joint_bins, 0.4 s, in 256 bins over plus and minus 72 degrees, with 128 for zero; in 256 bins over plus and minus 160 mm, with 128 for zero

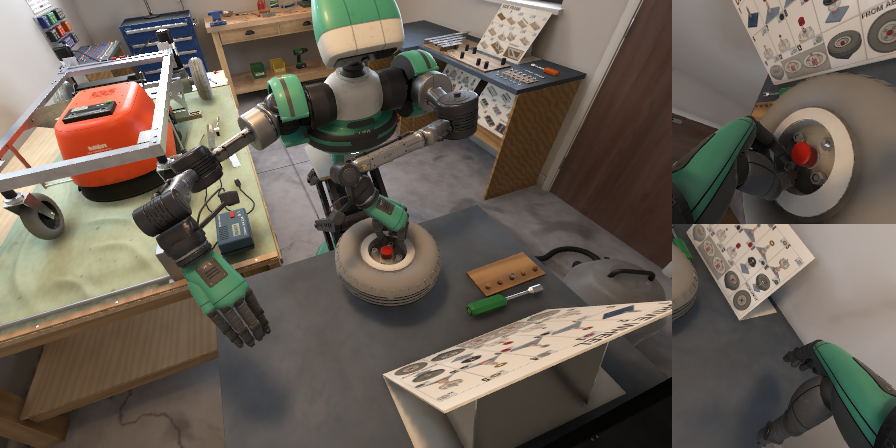R joints 76 65 -44 74 89 -78 -25, 584 -436 194, 0 0 -100, 89 46 0, 95, tips 15 -8 124, 21 102 126, 4 102 125, -12 103 122, -27 100 104. L joints 104 -7 -98 78 71 -113 124, 467 -76 107, -7 12 -99, -69 -72 -4, 2, tips 16 -33 124, 16 -58 126, 7 -43 68, -10 -41 61, -22 -40 55. Torso joints 233. Base. Camera 939 -349 690, -70 20 -69, 34 94 -7

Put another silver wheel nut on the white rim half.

128 128 128 128 128 128 128 253 128 128 128 128 128 128 128 128 128 128 128 128 128 128 128 127 128 128 128 128 128 128 0 128 128 128 128 128 128 128 128 128 128 128 128 128 128 128 128 128 128 128
